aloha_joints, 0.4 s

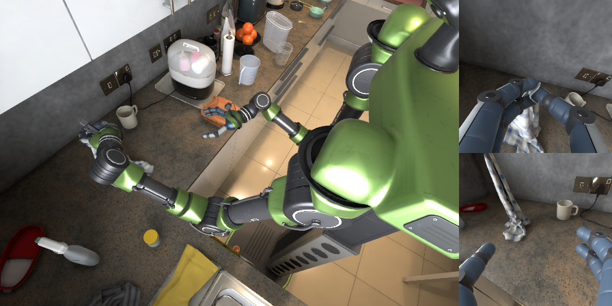R joints -6 -12 125 66 -75 42, 513 -23 1161, 81 47 -35, 51 -86 0, 105, tips 0 -62 145, 12 61 147, -12 61 146. L joints 18 23 103 60 -74 68, 745 303 1274, 91 0 -43, 7 -98 16, 0, tips 0 4 145, 12 -6 147, -12 -4 146. Torso joints 774. Base. Camera 157 476 1903, 23 -49 -84, -84 -54 9
[0.321, 0.404, 1.804, 1.049, -1.295, 1.188, 0.00, 0.000, 0.004, 0.145, 0.012, -0.006, 0.147, -0.012, -0.004, 0.146, -0.107, -0.216, 2.181, 1.150, -1.307, 0.738, 0.84, 0.000, -0.062, 0.145, 0.012, 0.061, 0.147, -0.012, 0.061, 0.146, 0.774, 0.000, 0.000, 0.000]

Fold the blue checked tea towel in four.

[0.321, 0.403, 1.814, 1.046, -1.299, 1.196, 0.00, 0.000, -0.024, 0.126, 0.012, 0.018, 0.134, -0.012, 0.017, 0.134, -0.105, -0.218, 2.183, 1.151, -1.309, 0.738, 0.82, 0.000, -0.059, 0.145, 0.012, 0.058, 0.147, -0.012, 0.058, 0.146, 0.774, 0.000, 0.000, 0.000]
